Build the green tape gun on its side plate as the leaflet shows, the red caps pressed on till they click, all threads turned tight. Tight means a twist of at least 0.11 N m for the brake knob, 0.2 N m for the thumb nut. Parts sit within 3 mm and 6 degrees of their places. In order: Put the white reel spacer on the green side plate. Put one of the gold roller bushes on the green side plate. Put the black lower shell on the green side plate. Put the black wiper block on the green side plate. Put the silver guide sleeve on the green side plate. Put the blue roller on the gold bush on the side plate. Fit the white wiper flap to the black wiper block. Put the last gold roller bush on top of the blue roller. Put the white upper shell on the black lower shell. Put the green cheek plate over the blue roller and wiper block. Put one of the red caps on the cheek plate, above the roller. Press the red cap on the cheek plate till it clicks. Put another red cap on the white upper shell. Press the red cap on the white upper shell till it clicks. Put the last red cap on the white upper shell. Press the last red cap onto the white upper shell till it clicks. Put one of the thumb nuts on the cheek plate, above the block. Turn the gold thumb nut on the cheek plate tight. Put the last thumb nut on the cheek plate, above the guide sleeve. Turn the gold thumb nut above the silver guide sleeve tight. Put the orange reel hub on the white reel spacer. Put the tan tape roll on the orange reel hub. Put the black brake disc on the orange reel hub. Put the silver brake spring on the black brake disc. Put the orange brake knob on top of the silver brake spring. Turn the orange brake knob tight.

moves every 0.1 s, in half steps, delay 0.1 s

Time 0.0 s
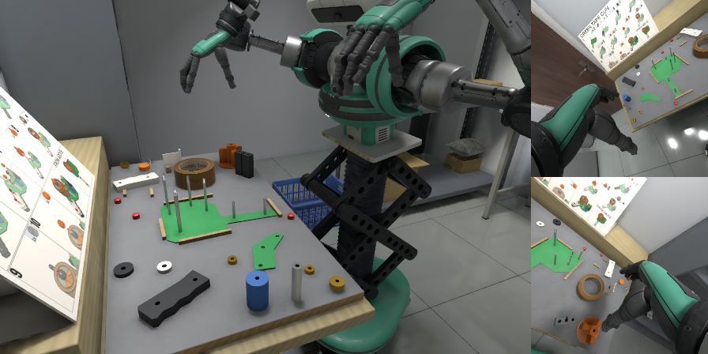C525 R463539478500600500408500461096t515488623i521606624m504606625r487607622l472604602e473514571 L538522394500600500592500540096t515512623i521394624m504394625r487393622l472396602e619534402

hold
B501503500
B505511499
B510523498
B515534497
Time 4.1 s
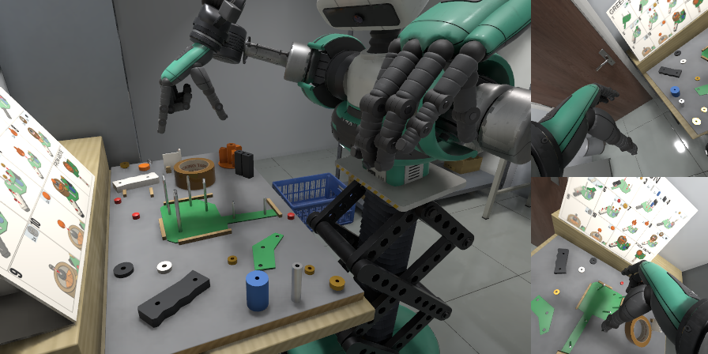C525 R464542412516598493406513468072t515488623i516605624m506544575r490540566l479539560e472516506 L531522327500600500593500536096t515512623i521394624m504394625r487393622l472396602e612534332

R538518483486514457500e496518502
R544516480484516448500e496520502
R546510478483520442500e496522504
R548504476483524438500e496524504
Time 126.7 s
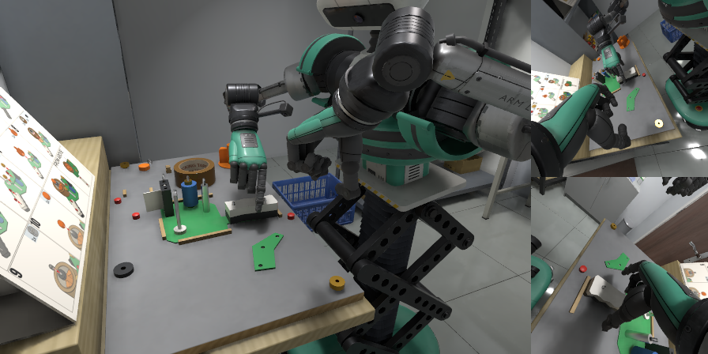C525 R490586421491600497524499403071t515488623i515605623m506543577r490541565l479539559e479561526 L517552362499600499551500414024t516480606i516426608m506457574r490460566l478461560e604533330

R501494490500490498500t500505501i500488502m500501498r500499501
R504484476502470496500t500511501i500482498
R505484462504452494500t500511501i500483496
R506492452505442492500t500511499i500488488
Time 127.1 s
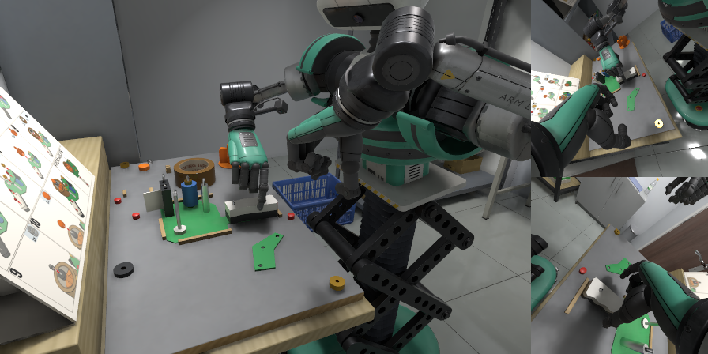C525 R491584418493600497538500407056t515496624i515590624m506544574r490540566l479539560e477561522 L517552362499600499551500414024t516480606i516426608m506457574r490460566l478461560e604533330

R507498446505438490500t500510494i500491487
R507500446507436491500t500512487i500496492
R508498449507436493500t501512485i500498495
R509498447506436495500t501509497i501496498m500500499l500500499
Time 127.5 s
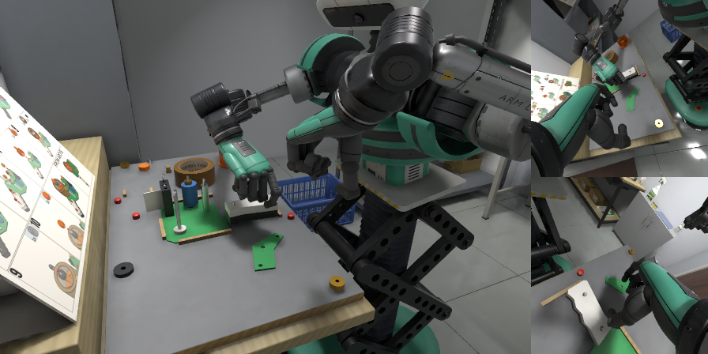C525 R492584407501600500575500434037t516510616i515580611m506544574r490540566l479539560e474560503 L517552362499600499551500414024t516480606i516426608m506457574r490460566l478461560e604533330

R509502447508434495500t499498501i500498497m499500500l501500500
R511508447510434497500t500500497i500500499m500500501e524464380
R510520449510438499500t499505496i500496500m500500499r500500499l500500499e530448386
R510538451508440499500t499500496i500501499m501500500r499500500l500499500e539442391
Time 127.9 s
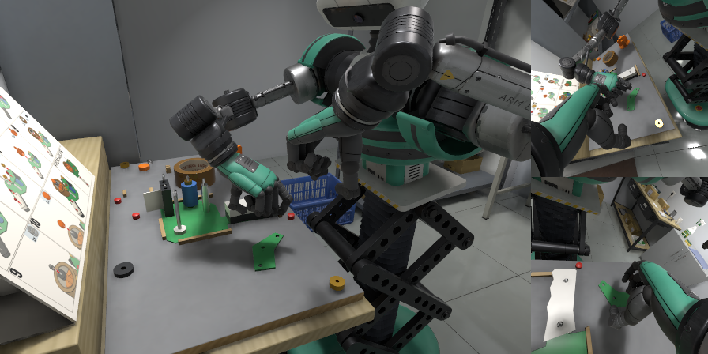C525 R495586394502600509598500483031t516515610i516578608m506544574r490540566l479539559e479552472 L517552361499600499551500414024t516480606i516426608m506457574r490460566l478461560e604533330

R507552462506454501500t499500500i500498499l500499500e540454413
R502558478502474502500t501498497i500503499m500500501r500500501l500500501e529474448
R499544492500488502500t501500497e514490477
R498520498e505498492
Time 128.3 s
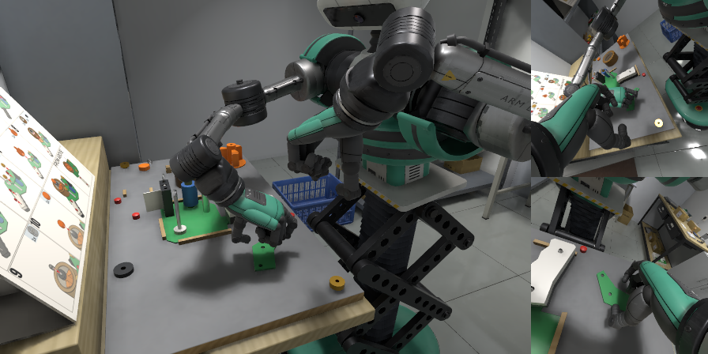C525 R496596389499599513600500506031t516515608i516578608m506544574r490540566l479539560e486545459 L517553361499600499551500414024t516480606i516426608m506457574r490460566l478461560e604533330

R500504500
hold
hold
R500510502
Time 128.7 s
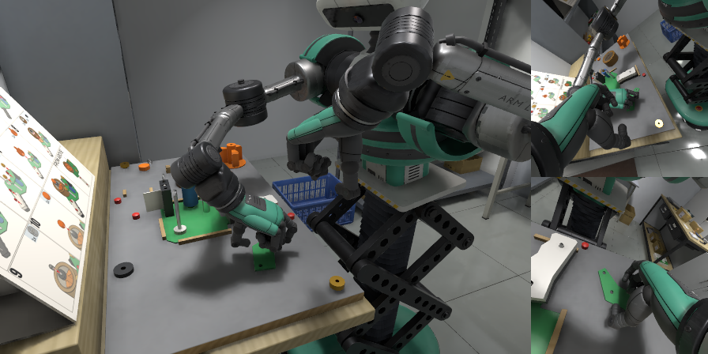C525 R496597389499599512600500507031t516515607i516579608m506544574r490540566l479539560e485545458 L517552361499600499551500414024t516480606i516426608m506457574r490460566l478461560e604533330

R498520504
R498522504
R500518502
hold
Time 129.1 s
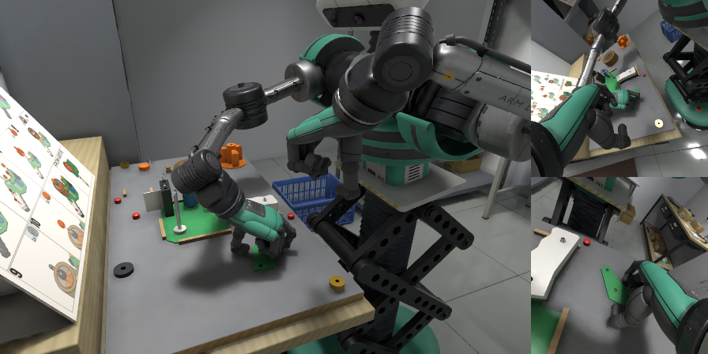C525 R495601389499599512600500506031t516515607i516579608m506544574r490540566l479539560e486547459 L517552361499600499551500414024t516480606i516426608m506457574r490460566l478461560e604533330

hold
Rt500503499i500497500
Rt500505499i500495500
R500502500
Rt501505500i501495500
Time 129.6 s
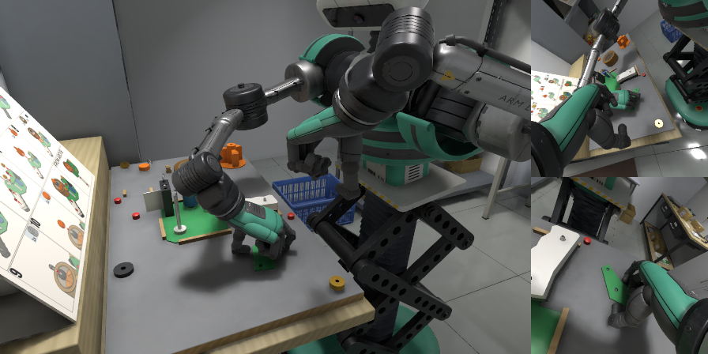C525 R495601389499599512600500506026t516519606i516575608m506544574r490540566l479539560e486548459 L517553361499600499551500414024t516480606i516426608m506457574r490460566l478461560e604533330

Ri501495500
hold
Rt500501500i501497499m500500499r500500499l500500499
Rm500500497r500500498l500500498
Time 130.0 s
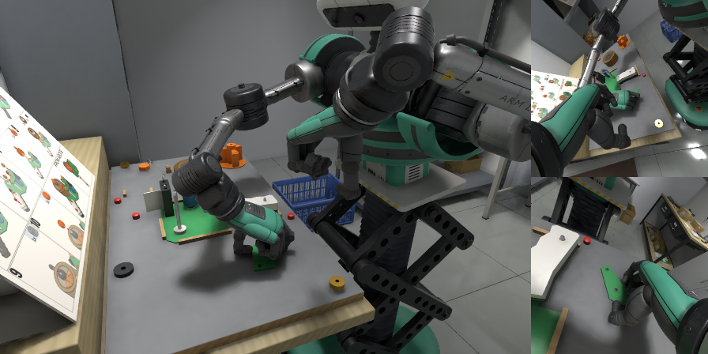C525 R495601389499599512600500506023t517521607i517573608m506544574r490540566l479539560e486548459 L517552361499600499551500414024t516480606i516426608m506457574r490460566l478461560e604533330

R500496500t499503499i500496498r500500497l501500497
R500474500t500504499i500495499m500500497r500500497
R500444500t500504499m500500498
R500416500t501505499i501495499m500500498r500501498l500501499e492450503
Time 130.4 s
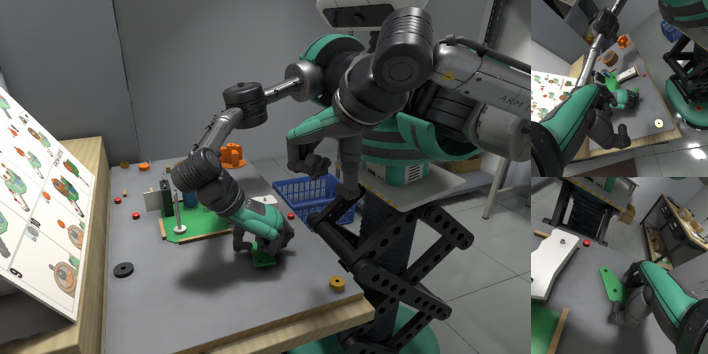C525 R495598389499599512600500506022t516521607i517572608m506544571r490540563l479539557e486547459 L517553361499600499551500414024t516480606i516426608m506457574r490460566l478461560e604533330

R498400502500502500500t501506498i501494498m500500498l500501499e490434505
R487396513500512498500t500507498i501493498m500500498r500501498l500501498e480444520
R474406526500524498500m500500498r500501498e470466544
R452428544500542498500t500508498i501492497m500500498l500500498
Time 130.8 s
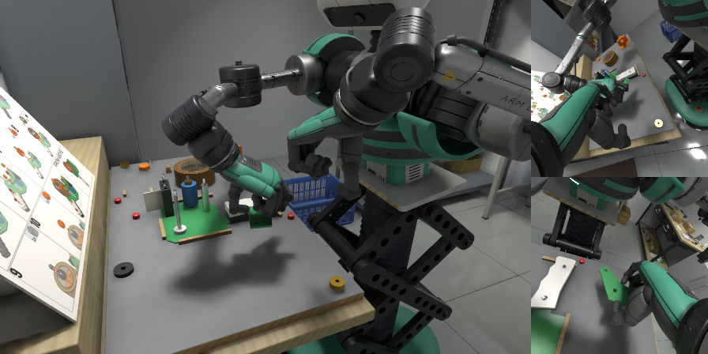C525 R494577391500599512600500501022t517521607i517572608m506544569r490541561l479540555e483536461 L517553361499600499551500414024t516480606i516426608m506457574r490460566l478461560e604533330

R437452561500556500500
R428476570500564498500t501509497i502490496m500500498r499500498
R426490572500566498500e464502621
R426498572500566498500t501511497i502489496m500501498r500501498l500501499e476500620
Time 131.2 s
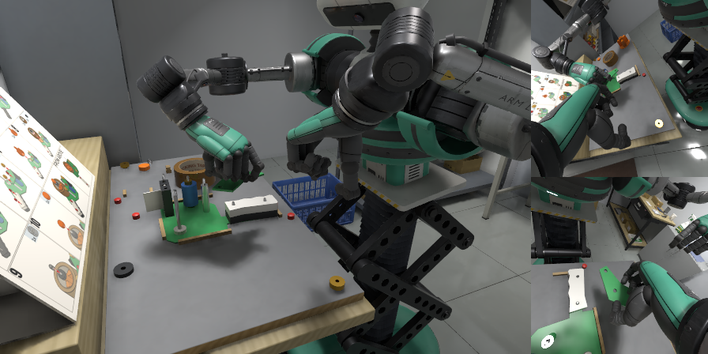C525 R480568403505599511592499460022t516521607i517572608m506544566r490542559l479540554e473534481 L517552362499600499551500414024t516480606i516426608m506457574r490460566l478461560e605533330

R428500572502566500500e488500619
R428500572502566500500t501512496i502488495m500501498r500501498l500501498e498500614
R426500572500564500500e507498607
R426500572500564500500e514498600
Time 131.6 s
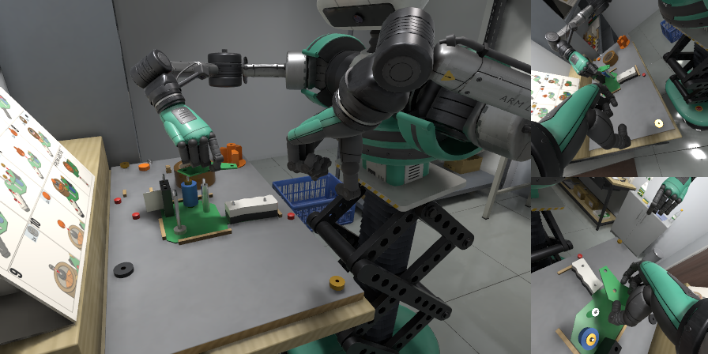C525 R464568418510599507562500421023t517521607i517572608m506545564r490543557l478541552e470534507 L517553361499600499551500414024t516480606i516426608m506457574r490460566l478461560e605533330

R430506568500562500500e518500590
R449520552500546500500e518504568
R471532532502528500500
R489526513502512500500
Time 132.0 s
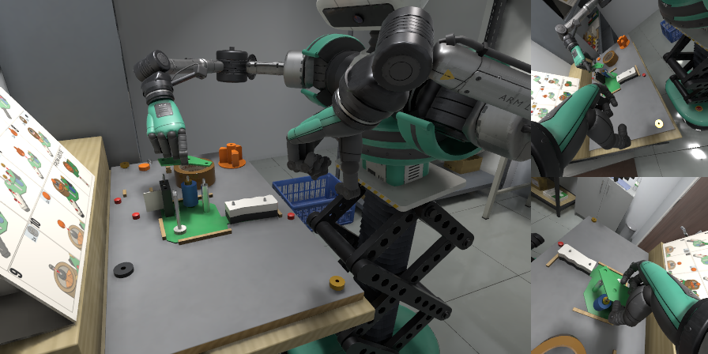C525 R452571431513599503527499404023t517521607i517572608m506545564r490543557l478541552e473534525 L517552362499600499551500414024t516480606i516426608m506457574r490460566l478461560e604533330

R496510502
hold
hold
R500506500500504496500
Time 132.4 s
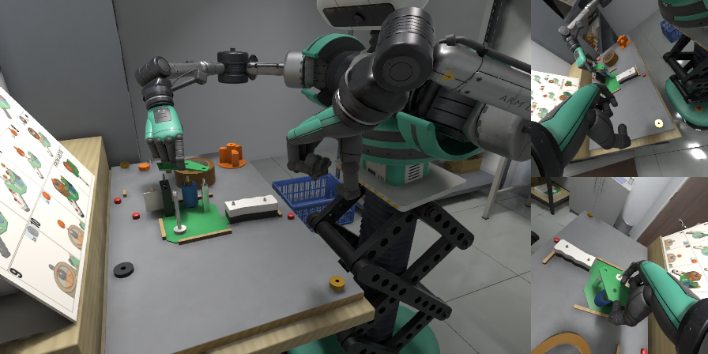C525 R451574431513599503524500403023t517521607i517572608m506545564r490543557l478541552e474535527 L517552361499600499551500414024t516480606i516426608m506457574r490460566l478461560e605533330

R498516500499506494500
R498520498499506494500
R498516500501506494500
R500512500
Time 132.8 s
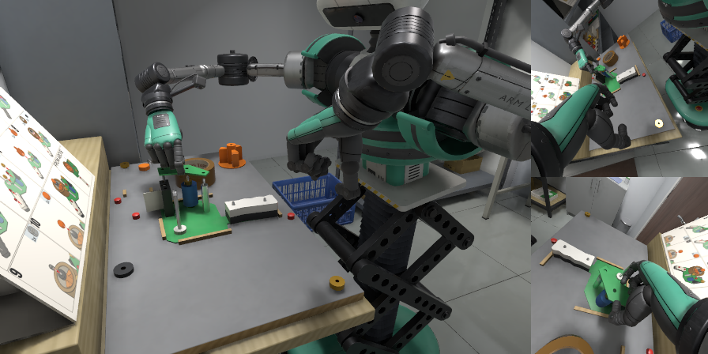C525 R450577431517599502520499402023t517521607i517572608m506545564r490543557l478541552e474536527 L517552362499600499551500414024t516480606i516426608m506457574r490460566l478461560e604533330

R500512500
R502510500
R500510500
R500510500
